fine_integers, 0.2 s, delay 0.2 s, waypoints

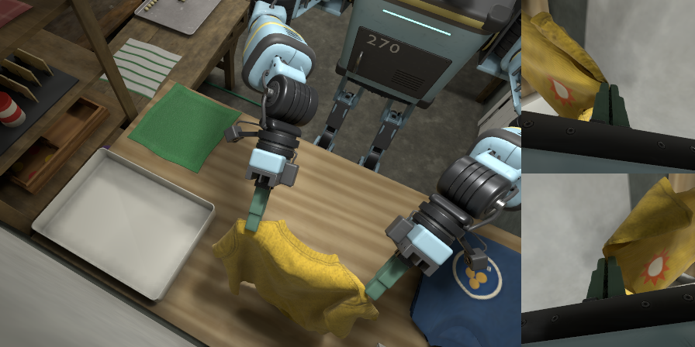R 787 -103 447, 83 15 -53, -54 -1 -84, 2. L 792 113 448, 81 -25 -54, 55 0 83, 2. Base. Camera 961 -24 991, -43 -18 -89, -47 88 4
78721,-10266,44717,-16482,15056,-7480,250,79200,11251,44764,16626,14520,6414,162,0,0,0

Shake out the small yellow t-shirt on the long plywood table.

72471,-10408,41852,-17321,16025,-6483,309,73056,11393,41964,17292,15461,5410,0,32,-2,0
